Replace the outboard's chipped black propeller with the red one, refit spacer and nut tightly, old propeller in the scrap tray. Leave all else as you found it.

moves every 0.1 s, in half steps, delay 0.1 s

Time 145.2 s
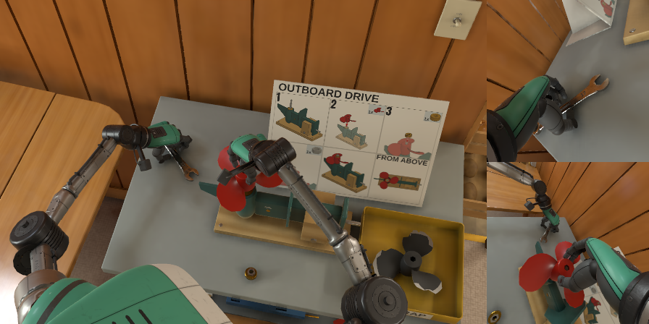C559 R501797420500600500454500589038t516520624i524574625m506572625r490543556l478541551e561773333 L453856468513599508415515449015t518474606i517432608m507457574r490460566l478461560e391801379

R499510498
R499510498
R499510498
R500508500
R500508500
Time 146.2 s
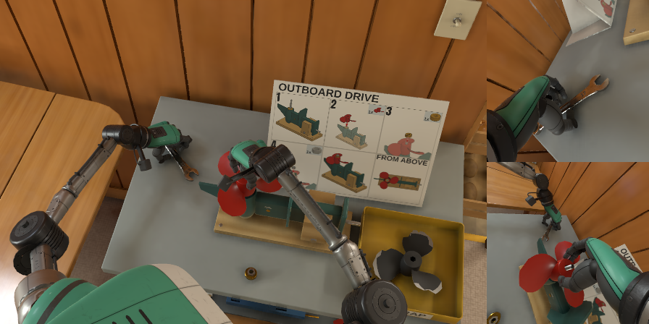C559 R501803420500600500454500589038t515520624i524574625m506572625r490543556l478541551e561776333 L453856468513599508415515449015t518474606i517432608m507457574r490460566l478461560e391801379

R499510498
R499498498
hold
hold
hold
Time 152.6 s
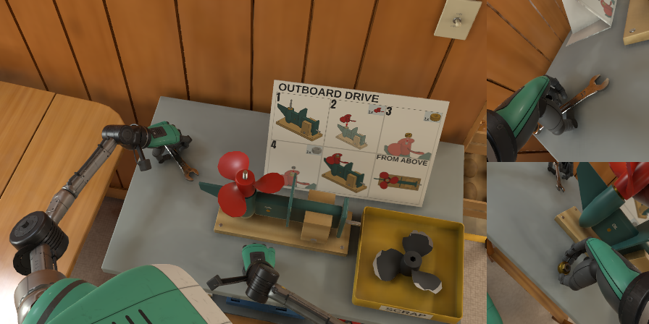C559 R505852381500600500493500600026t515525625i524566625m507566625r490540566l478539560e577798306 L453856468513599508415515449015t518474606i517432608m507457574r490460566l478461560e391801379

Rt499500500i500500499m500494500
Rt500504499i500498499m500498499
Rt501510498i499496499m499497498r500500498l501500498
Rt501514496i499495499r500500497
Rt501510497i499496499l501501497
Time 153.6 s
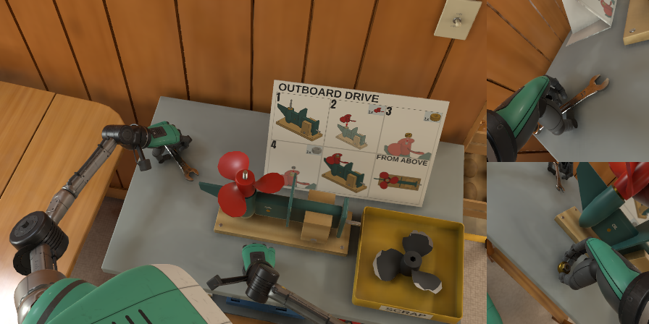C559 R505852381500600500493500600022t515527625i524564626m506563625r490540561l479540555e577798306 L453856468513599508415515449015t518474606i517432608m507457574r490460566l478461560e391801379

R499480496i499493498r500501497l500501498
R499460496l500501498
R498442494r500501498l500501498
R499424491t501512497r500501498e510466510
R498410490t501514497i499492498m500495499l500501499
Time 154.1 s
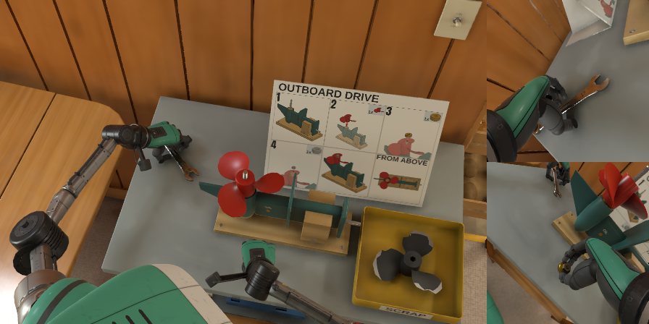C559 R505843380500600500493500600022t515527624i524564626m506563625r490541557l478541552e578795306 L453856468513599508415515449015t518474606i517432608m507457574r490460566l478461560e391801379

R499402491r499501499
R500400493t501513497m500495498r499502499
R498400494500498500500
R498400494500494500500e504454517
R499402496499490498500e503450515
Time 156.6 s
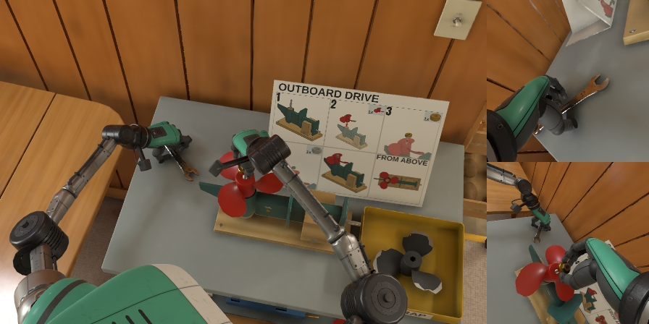C559 R502792420500600500468500595021t515527624i524564625m506563625r490543556l478542551e560770334 L453856468513599508415515449015t518474606i517432608m507457574r490460566l478461560e391801379

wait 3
R500502497
R500504497
R500506497
R500506500
R500508500
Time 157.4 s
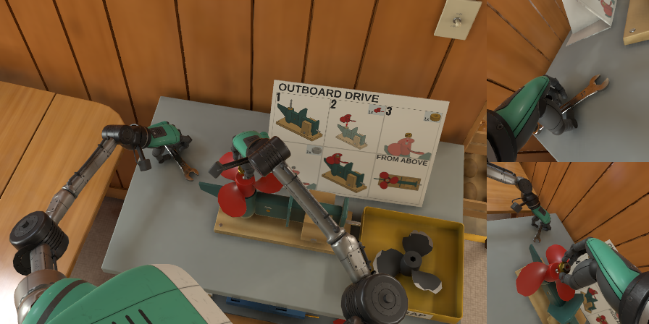C559 R502793420500600500468500595021t515527624i524564625m506563625r490543556l478542551e561770334 L453856468513599508415515449015t518474606i517432608m507457574r490460566l478461560e391801379

R500508500
R499508498
R499508498i498491497m500496499
R499510498
R500510500500498500500
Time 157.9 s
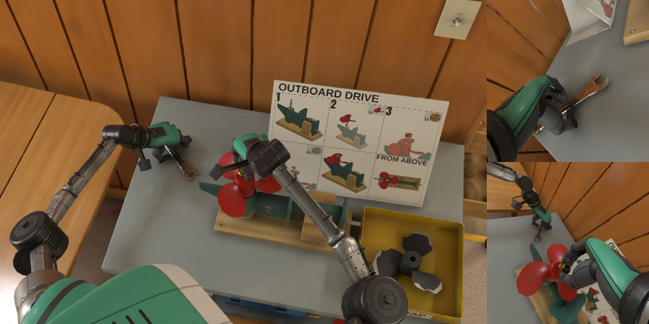C559 R502795420500600500468500595021t515527624i524564625m506563625r490543556l478542551e561772334 L453856468513599508415515449015t518474606i517432608m507457574r490460566l478461560e391801379

R500510500
R500510500
R499510498
R499508498
R499508498
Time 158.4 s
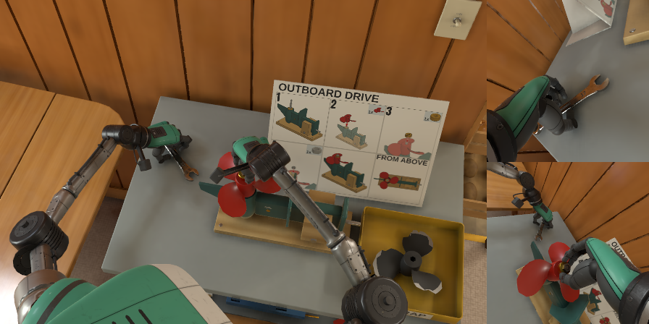C559 R502798420500600500467500594021t514527624i524564625m506563626r490543556l478542551e561773333 L453856468513599508415515449015t518474606i517432608m507457574r490460566l478461560e391801379

R500510500
R500510500
R500506500
R500498500
hold
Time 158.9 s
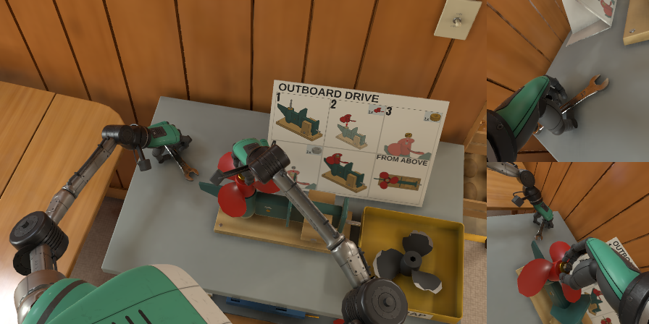C559 R502800420500600500467500594021t514527625i524563625m506563625r490543556l478542551e561774333 L453855468513599508415515449015t518474606i517432608m507457574r490460566l478461560e391801379

hold
hold
hold
Rt503513497
Rt502508498i499495498m500498499
Rt500501500i500499500m500499500
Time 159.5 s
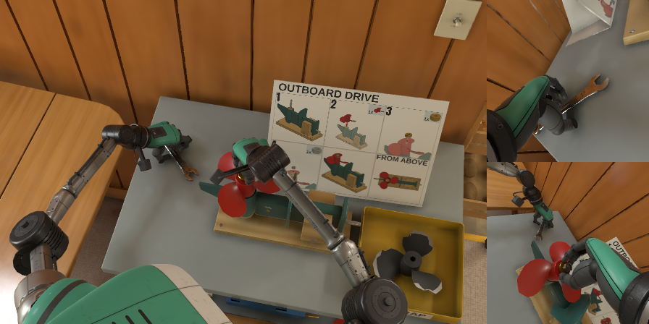C559 R502800420500600500467500594021t514527625i524564625m506563625r490543556l478542551e561774333 L453856468513599508415515449015t518474606i517432608m507457574r490460566l478461560e391801379

Rt500499500i500501500m500501500
Rt500499500i500502500m500502500
Rt500498500i500502500m500503500
Ri500502500m500503500
Rt500498500
Rt500500499i500501500m500502500r500498502l500499502
Rt500501500i500501500r500499504l500499503
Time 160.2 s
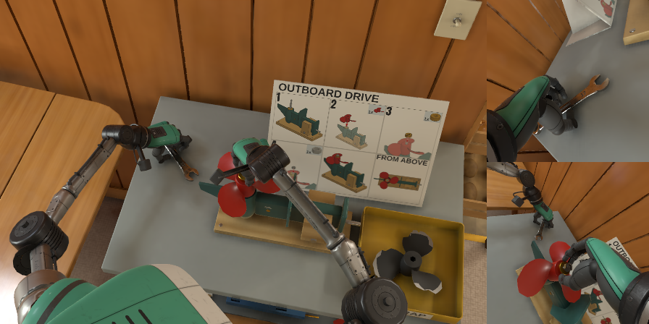C559 R502800420500600500467500594029t514523625i524567625m506567626r490543556l478542551e561774333 L453856468513599508415515449015t518474606i517432608m507457574r490460566l478461560e391801379

R502494499500502500500r500498507l501498506
R502488499l501499504
R500484500t500501500r500500502l500500503
R493486497r500500502l500500502
R481490494r500500502
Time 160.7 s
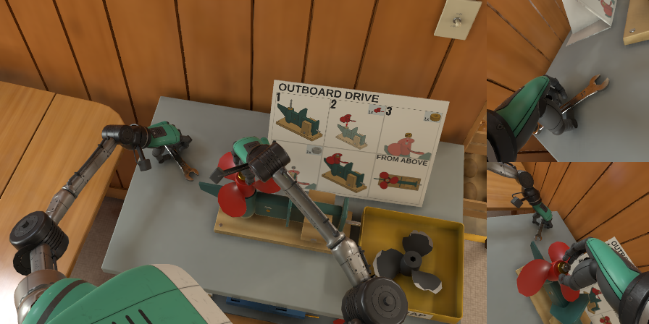C559 R502798420500600500468500595029t515525625i524568625m506568626r490541562l478540557e561773333 L453856468513599508415515449015t518474606i517432608m507457574r490460566l478461560e391801379

R473494490
R470496489r500500502l501500501
R476498490
hold
Rr500499501l500499501
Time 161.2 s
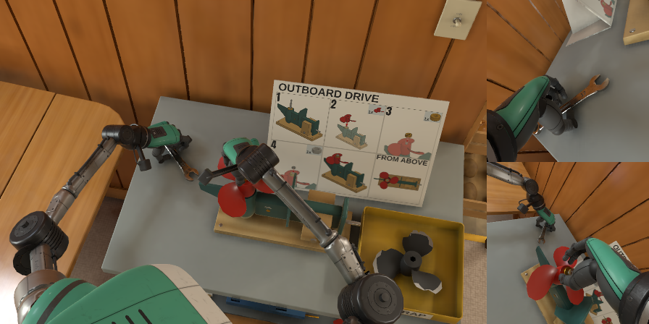C559 R496796418500600500468500595028t515525625i524568625m506568626r490541565l479540559e559773335 L453856468513599508415515449015t518474606i517432608m507457574r490460566l478461560e391801379

hold
hold
Rt500505500i500495500m500495500
Rt501505499i500498500m500498499
Rt500502500m500498500
Rt500502500i500499500m500499500
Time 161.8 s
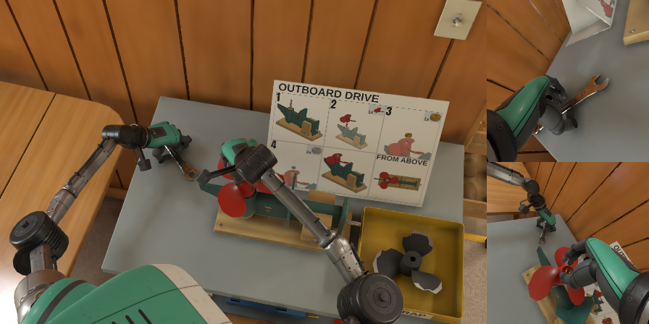C559 R496796418500600500468500595022t515529624i524566625m506566625r490540566l478539560e559773335 L453856468513599508415515449015t518474606i517432608m507457574r490460566l478461560e391801379

Rt500506499i500497499m500496499r500500499l501501499
Rt500501500i500499500m500499500r500501500l501500500
R504500495t500505499i500498500m500497499r500500499l500500499
R511500488t500498501i500500501m500500501r500500501l500500501
R522498487
R535498498
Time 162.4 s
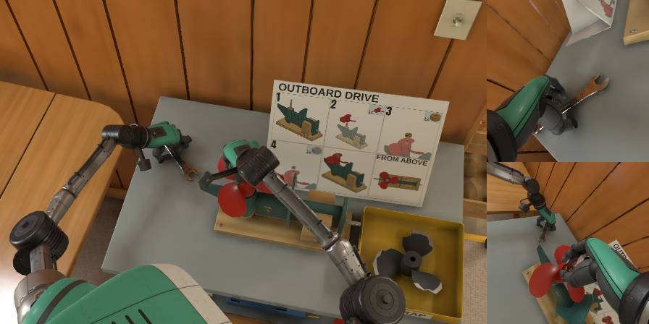C559 R497797416500600500468500595016t515532624i524563626m506563625r490540566l479539560e560773334 L453856468513599508415515449015t518474606i517432608m507457574r490460566l478461560e391801379

R547500511t500499500
R556502517m500495498l500500499
R548502520m499492497
R528502527m500496498
R500500527i499493498m500500499
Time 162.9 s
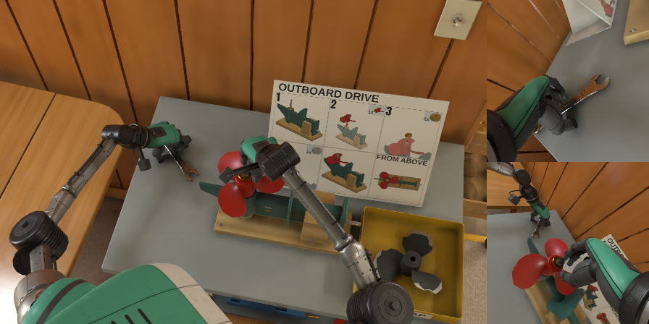C559 R507797420500600500468500595019t515531625i524566626m506563625r490540567l478539559e564774332 L453856468513599508415515449015t518474606i517432608m507457574r490460566l478461560e391801379

R473498521502500499500i500498499m500501500
R458500510m500501501
R451500496i500501500
R452498480e490494507
R457498469t508505500e500494500
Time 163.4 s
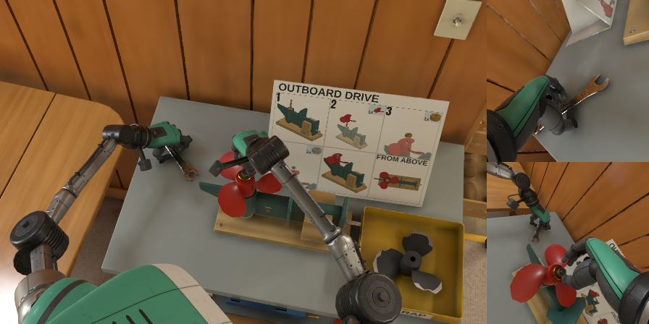C559 R501797423500600500468500595023t506525625i524563625m506563625r490540567l478539559e558773335 L453856468513599508415515449015t518474606i517432608m507457574r490460566l478461560e391801379

R470498467t511509499
R498500470
R524502478t500501500
R541500496t499499500
R549500510
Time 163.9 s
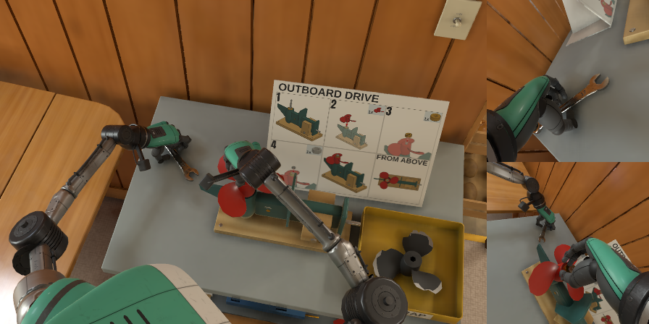C559 R498797416500600501468499595018t516531624i524563625m507565626r490540567l478539559e561773333 L453856468513599508415515449015t518474606i517432608m507457574r490460566l478461560e391801379

R556500517t499499500
R547502518m499492497
R528500527
R502500528i498493499m500499500
R474498523i499498500m500501501
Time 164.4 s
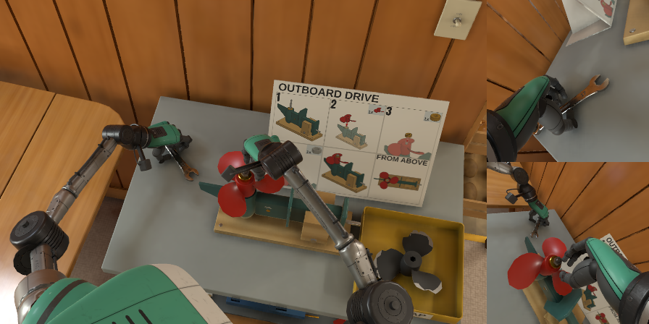C559 R508797421500600500468500595018t515530624i524564625m506562625r490540567l478539559e563773332 L453856468513599508415515449015t518474606i517432608m507457574r490460566l478461560e391801379

R458500510
R451500496
R452498480
R457498469t508505500
R469498466t510509500i501501500e511498495
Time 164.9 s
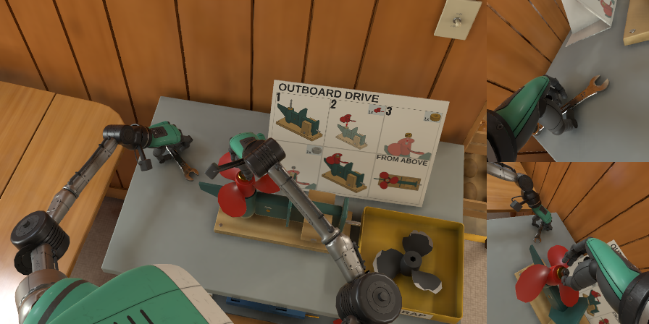C559 R499797421500600500468500595024t510524625i523563625m506563626r490540567l478539559e558773335 L454856468513599508415515449015t518474606i517432608m507457574r490460566l478461560e392801379

R498500470t504505499
R524500478t500501500
R541498496t499499500
R549500510
R556500517m499496498
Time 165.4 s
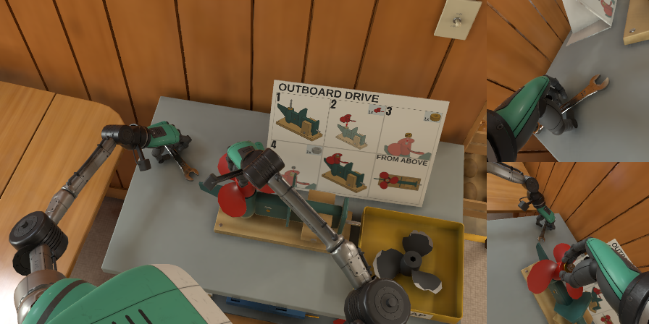C559 R501796417500600501467499595021t516531624i524564625m507570628r490540567l478539559e563773332 L452855468513599508415515449015t518474606i517432608m507457574r490460566l478461560e391801379

R548502520m499492497
R530502528i498494499m499495498
R502500528i498492499m500499500
R473498521i499498500
R458498510m500501501
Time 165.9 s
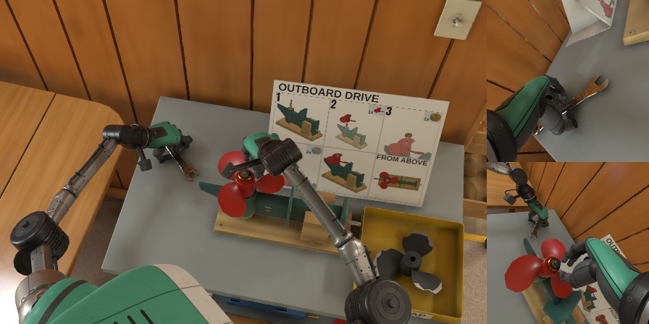C559 R506797423500600500468500595017t515530625i523562625m506562625r490540567l478539559e561773334 L453856468513599508415515449015t518474606i517432608m507457574r490460566l478461560e391801379

R451500496i500501500
R451500483
R455500471t508505500
R469498466t510509499e510498493
R497498468
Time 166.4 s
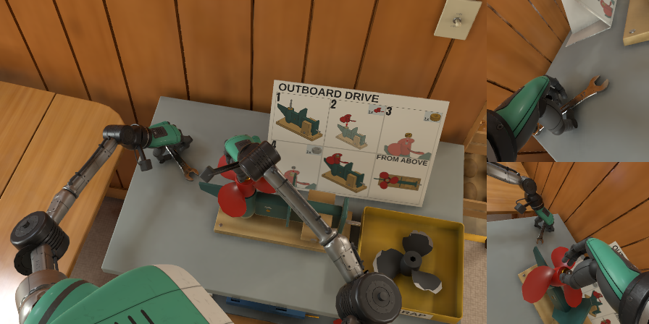C559 R496797419500600500468500595020t515529625i523563626m506563626r490540567l478539559e558773336 L453856468513599508415515449015t518474606i517432608m507457574r490460566l478461560e391801379

R517498476t500501500
Rt499499500
R507500495
hold
Rm500498499
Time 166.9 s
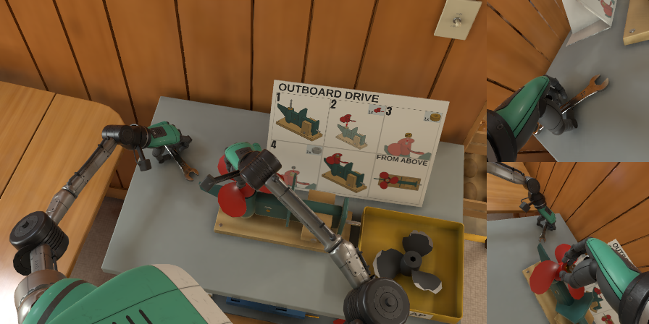C559 R498797415500600500468500595018t516531624i523563626m506565626r490540567l478539559e562773333 L453856468513599508415515449015t518474606i517432608m507457574r490460566l478461560e391801379

R511500502
R529500509m500498499
R545500515
R556500517m499494498
R550502519m499491497
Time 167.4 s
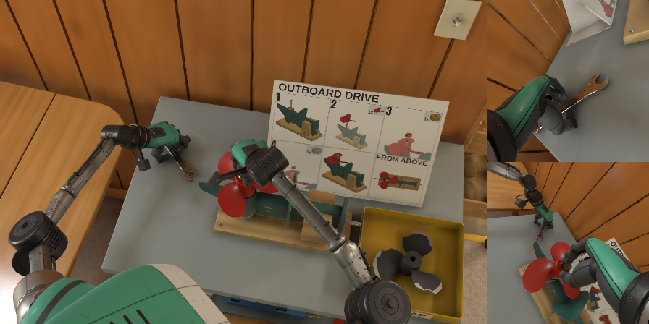C559 R502797418500600500467500595021t516531624i524565626m507568627r490540567l478539559e563773332 L452856468513599508415515449015t518474606i517432608m507457574r490460566l478461560e391801379

R530500525
R501500529i499493498m500501500
R473498524i500498499m500502501
R458500510m500502501
R452498494i500501500
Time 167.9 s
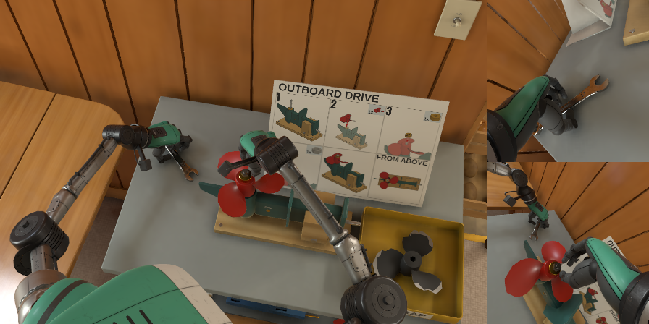C559 R505797423500600500468500595017t515530624i524562625m506563625r490540567l478539559e561773334 L453856468513599508415515449015t518474606i517432608m507457574r490460566l478461560e391801379

R452498480
R454498469
R469498466t510509499e510498493
R498500470
R524500478t500501500
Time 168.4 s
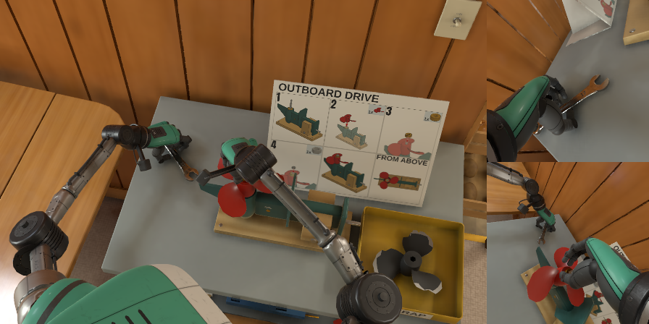C559 R496797417500600501468500595017t516531624i524563625m506563625r490540567l478539559e560772334 L452856468513599508415515449015t518474606i517432608m507457574r490460566l478461560e391801379

R541500496
R549498510
R556500517
R548502520m499492497
R528502527
